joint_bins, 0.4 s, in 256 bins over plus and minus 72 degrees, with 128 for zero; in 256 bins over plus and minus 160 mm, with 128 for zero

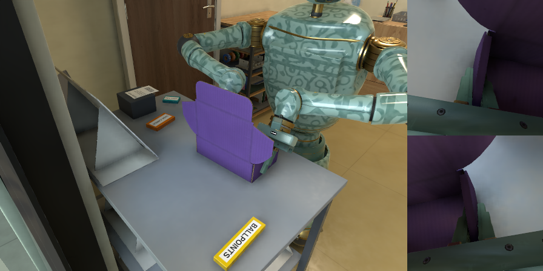R joints 102 30 -98 109 75 -93 116, 600 -100 29, 59 -1 -81, -2 -100 0, 10. L joints 100 33 -97 109 75 -90 110, 602 110 26, 57 -1 -82, -2 -100 0, 9. Torso joints 190. Base. Camera 1159 381 534, -62 -55 -55, -66 75 0

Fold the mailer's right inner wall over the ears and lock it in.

127 128 128 128 126 129 128 20 128 128 128 128 128 128 128 0 128 128 128 128
